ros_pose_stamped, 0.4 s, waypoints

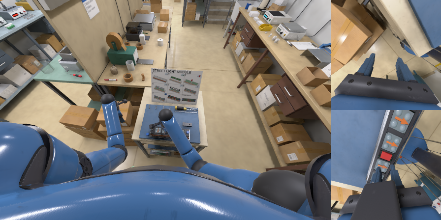R 394 33 102, 0 0 -100, -85 -53 0, 27. L 468 385 97, 0 0 -100, -77 -64 0, 60. Base. Camera 99 6 845, 53 5 -84, 9 -100 0
right_pose: {position: {x: 0.3943, y: 0.0325, z: 0.1019}, orientation: {x: 0.876, y: -0.483, z: 0.002, w: 0.000}}
right_gripper: {position: 0.0268}
left_pose: {position: {x: 0.4678, y: 0.3846, z: 0.0973}, orientation: {x: 0.905, y: -0.426, z: -0.001, w: 0.002}}
left_gripper: {position: 0.0596}
base: {forward: 0.0000, left: 0.0000, turn_left: 0.000}

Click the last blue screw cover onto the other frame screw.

right_pose: {position: {x: 0.3830, y: 0.1520, z: 0.1019}, orientation: {x: 0.742, y: -0.671, z: -0.001, w: -0.002}}
left_pose: {position: {x: 0.4683, y: 0.3852, z: 0.0971}, orientation: {x: 0.905, y: -0.426, z: -0.001, w: 0.002}}
base: {forward: 0.0003, left: 0.0003, turn_left: 0.000}
